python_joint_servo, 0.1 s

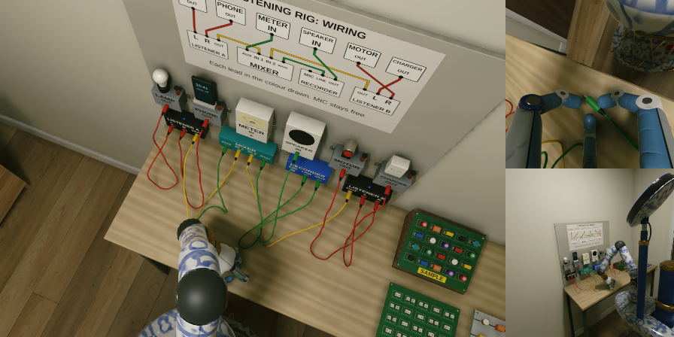R joints 2 26 28 130 135 -60 163, 350 -1 16, -11 -54 -83, 18 81 -55, 26, tips 0 -21 133, 18 11 133, -18 11 133. Torso joints 460. Base. Camera 199 -93 1282, 35 13 -93, 38 -92 1
arm.servo_j([0.034, 0.445, 0.491, 2.267, 2.362, -1.051, 2.841])
arm.gripper.move(0.026)
arm.move_thumb(0.000, -0.021, 0.133)
arm.move_index(0.018, 0.011, 0.133)
arm.move_middle(-0.018, 0.011, 0.133)
torso.move(0.460)
base.move(0.000, 0.000, 0.000)

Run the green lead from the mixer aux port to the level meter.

arm.servo_j([0.030, 0.454, 0.486, 2.271, 2.353, -1.042, 2.853])
arm.move_thumb(0.000, -0.021, 0.132)
arm.move_middle(-0.018, 0.011, 0.132)
